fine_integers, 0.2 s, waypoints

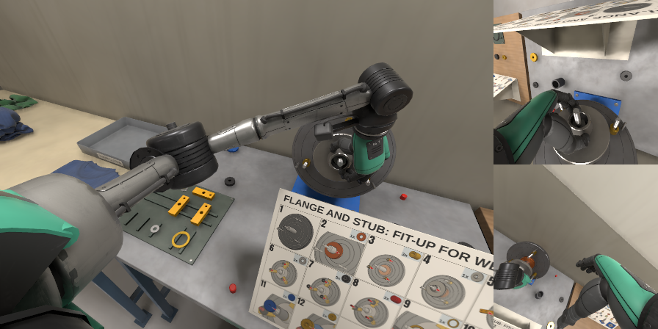R 469 -151 596, 0 0 -100, 100 0 0, 96, tips 15 -12 123, 21 106 124, 4 106 125, -13 107 122, -28 104 102. L 542 6 236, 65 37 -66, 33 64 69, 46, tips 19 -16 124, 26 -73 124, 7 -81 125, -10 -43 56, -22 -41 51. Base. Head 26 39. Camera 84 37 564, 68 33 -65, 43 -90 -1
46867,-15089,59558,22208,22200,33,9600,1494,-1203,12307,2111,10564,12424,395,10632,12533,-1254,10667,12163,-2815,10435,10223,54228,558,23586,7792,23229,8296,4625,1933,-1578,12410,2609,-7312,12387,689,-8094,12524,-1020,-4282,5554,-2189,-4141,5060,0,0,0,4465,6841

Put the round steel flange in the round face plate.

47319,-15118,59400,22225,22218,-3,9600,1492,-1200,12307,2112,10562,12425,393,10631,12533,-1256,10666,12164,-2816,10434,10224,55069,687,23132,7687,23180,8332,6636,1633,-481,12410,2458,-8959,12483,688,-9005,12525,-1020,-4182,5904,-2189,-4041,5360,-7,2,-2,4460,6839
